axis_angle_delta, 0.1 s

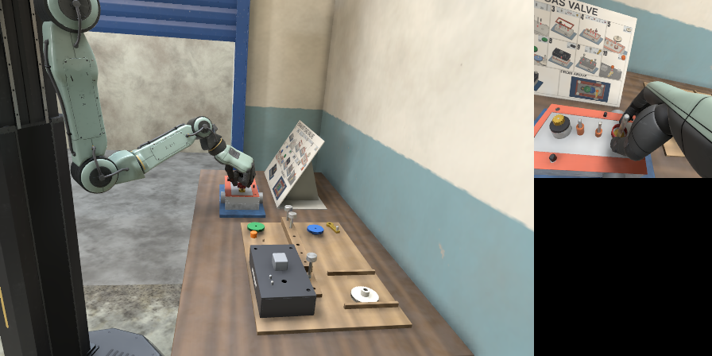R 400 399 898, -1 36 -93, 100 6 1, 15, tips 20 32 149, 20 78 150, 8 53 81, -13 50 72. Base. Camera 748 -782 1343, -20 92 -32, 97 23 7

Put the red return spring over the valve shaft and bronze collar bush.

position: 0.1 -0.1 -0.2; gripper: 0.0; thumb: 0.1 0.4 -0.1; index: 0.0 -0.5 -0.1; middle: 0.0 0.0 0.0; ring: 0.0 0.0 0.0
base: 0.0 0.0 0.0
